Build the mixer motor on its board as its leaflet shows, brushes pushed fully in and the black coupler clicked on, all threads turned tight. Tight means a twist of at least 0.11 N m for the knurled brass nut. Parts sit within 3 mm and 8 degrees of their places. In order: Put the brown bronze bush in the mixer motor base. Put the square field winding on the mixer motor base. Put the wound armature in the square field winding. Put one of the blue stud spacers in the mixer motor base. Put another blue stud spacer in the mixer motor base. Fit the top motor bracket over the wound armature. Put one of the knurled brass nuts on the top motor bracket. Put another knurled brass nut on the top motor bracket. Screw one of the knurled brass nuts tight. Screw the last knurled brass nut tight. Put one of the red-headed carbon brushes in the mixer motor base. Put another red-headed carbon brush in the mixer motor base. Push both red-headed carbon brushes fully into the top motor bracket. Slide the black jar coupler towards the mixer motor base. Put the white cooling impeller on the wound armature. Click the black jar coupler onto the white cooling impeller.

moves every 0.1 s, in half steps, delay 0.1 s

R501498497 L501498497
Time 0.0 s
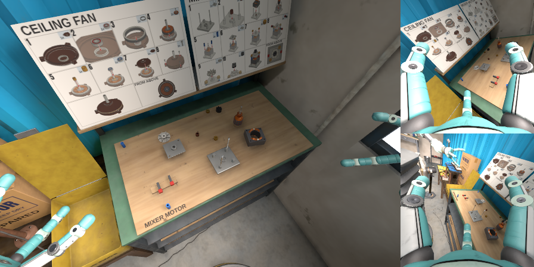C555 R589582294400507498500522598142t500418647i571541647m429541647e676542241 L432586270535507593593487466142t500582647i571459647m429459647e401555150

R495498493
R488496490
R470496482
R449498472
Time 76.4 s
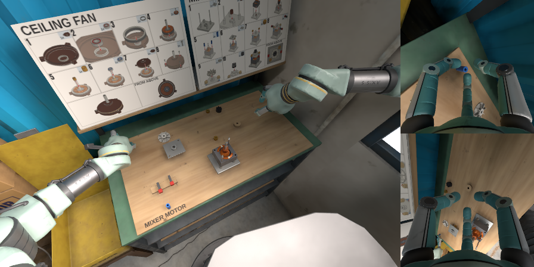C555 R556620366484585551518553417031t500476647i521512647m480512646e634561319 L417657350465567565468426559028t500522647i519489646m481489646e415588250

hold
L501500497
hold
hold
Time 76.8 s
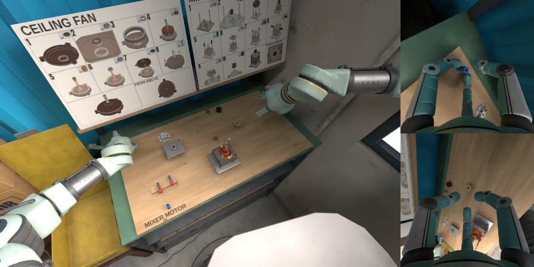C555 R556620366484585551518553417031t500476647i521512647m480512646e634561319 L417659350465567565468426559028t500522647i519489646m481489646e416589251

Li497501500m503501500
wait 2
Li498502500m502502500
Li498502500m502502500
Li498502500m502502500
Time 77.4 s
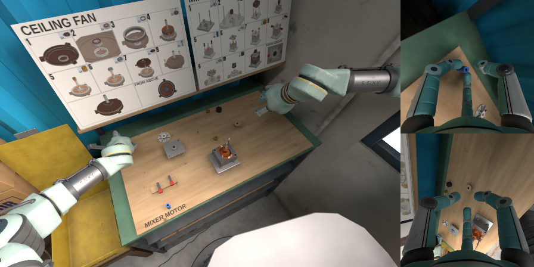C555 R556620366484585551518553417031t500476647i521512647m480512646e634561319 L417659350465567565468426559024t500522647i516491646m484491646e416589251

Li497501500m503501500
Li497501500m503501500
Li497501500m503501500
Li497502500
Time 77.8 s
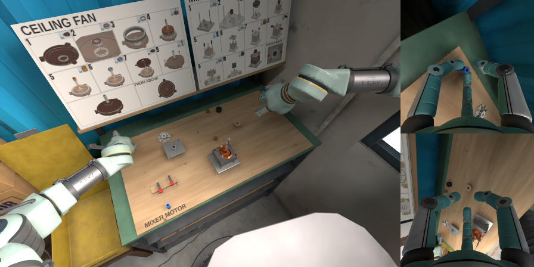C555 R556620366484585551518553417031t500476647i521512647m480512646e634561319 L417659351465567565468426559020t500522647i514492646m486492647e416589251

Lm503501500
Li497501500
Lm503501500
L501492497i496500500m503501500
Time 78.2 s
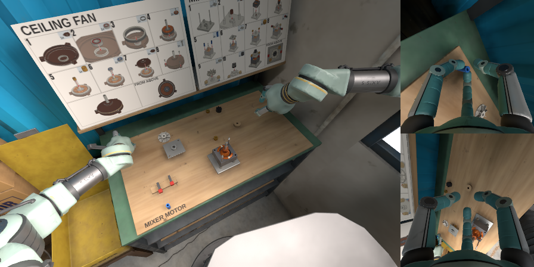C555 R556620366484585551518553417031t500476647i521512647m480512646e634561319 L417659350465567565468426559019t500522647i513493647m487493647e416589251

L502484495501502502500m504501499
L513474484498504501500
L532464466498508501500e484476485
L561460458497512499500
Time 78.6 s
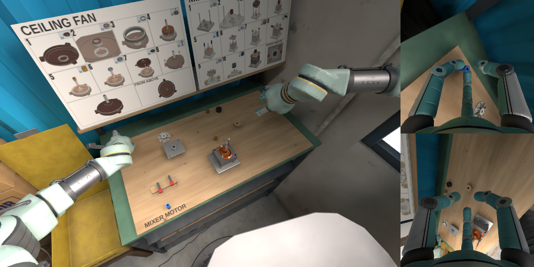C555 R556620366484585550518553417031t500476647i521512647m480512646e634561319 L419656349466567566469426560018t500522647i513493648m487493648e415588250

L588460460497514499500
L608462470497514499500
L615462476498516501500
L617462477499516498500
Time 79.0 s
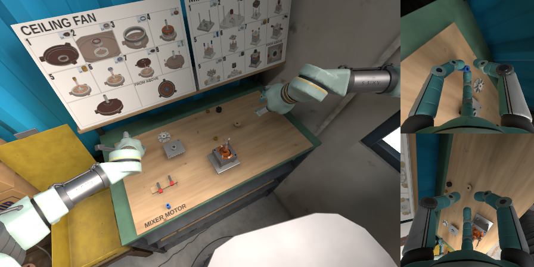C555 R556620366484585551518553417031t500476647i521512647m480512646e634561319 L435649342472568567474427563018t500522647i513493648m487493648e413585248

L615462476499516498500
L615462476499514498500
L615462476500514500500
L617462475500516500500
